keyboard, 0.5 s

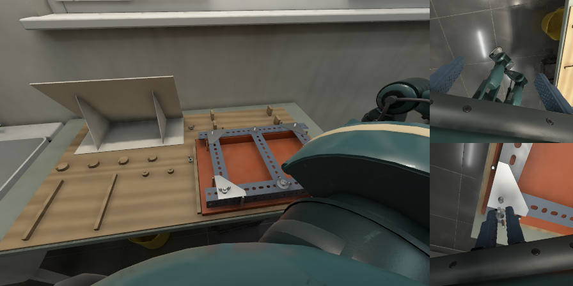R 368 362 297, 1 100 -1, -62 1 78, 15. L -441 193 -119, 0 100 1, 22 -1 98, 110. Base. Head -39 43. Camera 482, 0 68 73, 100 0 0

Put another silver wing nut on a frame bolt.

R> a9 f16 s6 x15
